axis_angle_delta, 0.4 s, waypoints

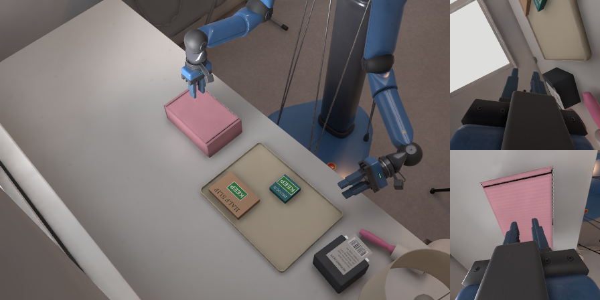R 526 -181 153, 14 0 -99, -99 2 -14, 28. L 458 431 137, 93 -31 -21, 2 59 -81, 28. Base. Camera 1125 766 1455, -32 -45 -84, -73 67 -8

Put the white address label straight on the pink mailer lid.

right position: 0.0 0.0 -0.1; rotation: -0.97 0.23 -0.11 0.1
left position: -0.2 11.6 -2.6; rotation: -0.81 0.27 0.52 29.9
base: 0.0 0.0 0.0
